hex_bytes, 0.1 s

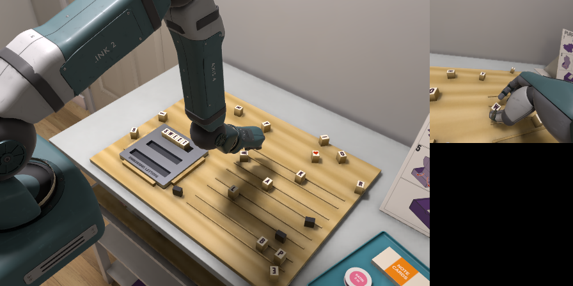R 64 762 810, -10 89 45, 96 -3 26, 18, tips 15 24 124, 15 70 125, 7 44 74. Base. Camera 1627, -1 68 74, 100 1 0

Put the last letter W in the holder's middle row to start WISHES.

7F77FD7FB7FF89E8EDCED800800800800800800800800800800800800
